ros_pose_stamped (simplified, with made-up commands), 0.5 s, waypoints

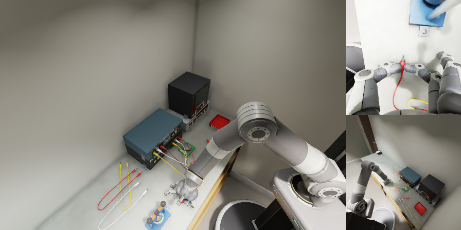R 540 -177 9, 18 -2 -98, 64 -75 13, 3, tips 0 -16 159, 30 95 176, 0 11 161, -30 97 176. Base. Camera 671 211 1017, -15 -73 -67, -98 20 -1
pose: {position: {x: 0.5400, y: -0.1770, z: 0.0090}, orientation: {x: 0.933, y: 0.349, z: 0.081, w: 0.040}}
gripper: {position: 0.0034}
thumb: {thumb_x: 0.0000, thumb_y: -0.0157, thumb_z: 0.1586}
index: {index_x: 0.0303, index_y: 0.0947, index_z: 0.1760}
middle: {middle_x: 0.0000, middle_y: 0.0110, middle_z: 0.1608}
ring: {ring_x: -0.0303, ring_y: 0.0966, ring_z: 0.1756}
base: {forward: 0.0000, left: 0.0000, turn_left: 0.000}

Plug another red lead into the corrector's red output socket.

pose: {position: {x: 0.5401, y: -0.1771, z: 0.0087}, orientation: {x: 0.933, y: 0.348, z: 0.081, w: 0.032}}
gripper: {position: 0.0068}
thumb: {thumb_x: 0.0000, thumb_y: -0.0183, thumb_z: 0.1586}
index: {index_x: 0.0303, index_y: 0.0954, index_z: 0.1755}
middle: {middle_x: 0.0000, middle_y: 0.0130, middle_z: 0.1609}
ring: {ring_x: -0.0303, ring_y: 0.0958, ring_z: 0.1760}
